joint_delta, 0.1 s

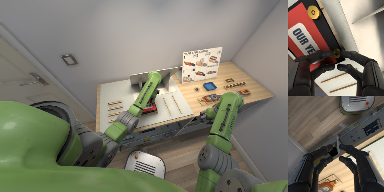R joints 18 -23 94 30 45 -126 -60, 472 -326 92, 0 0 -100, 6 100 0, 15, tips 19 -15 146, 18 16 147, -18 15 147, -18 -16 146. L joints -14 6 46 58 56 -143 -108, 540 81 77, 0 0 -100, 100 3 0, 15, tips 18 16 131, 18 -15 131, -18 -10 130, -18 10 130. Torso joints 761. Base. Head 16 54. Camera 103 19 748, 56 16 -81, 28 -96 0

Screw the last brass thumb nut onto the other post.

R500501499500500500500500t500500500i500499500m500500500 L501496470550528465243486t500497499i499505498m500501499r500500500 B500500500
